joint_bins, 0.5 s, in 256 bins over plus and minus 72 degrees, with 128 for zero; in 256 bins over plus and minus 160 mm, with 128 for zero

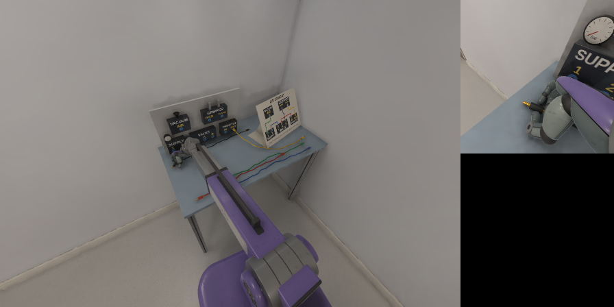R joints -8 80 195 35 -57 -21, 757 225 -4, -24 34 -91, 90 43 -7, 5, tips 18 30 104, 18 64 103, 6 37 87, -8 31 78, -18 32 70. Torso joints 634. Base. Camera 31 142 775, 65 -26 -72, -37 -93 0

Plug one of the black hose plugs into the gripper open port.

128 128 128 128 128 128 0 128 132 128 128 123 127 128 128 128 128 128 128 128 128 128 128 128 128 128
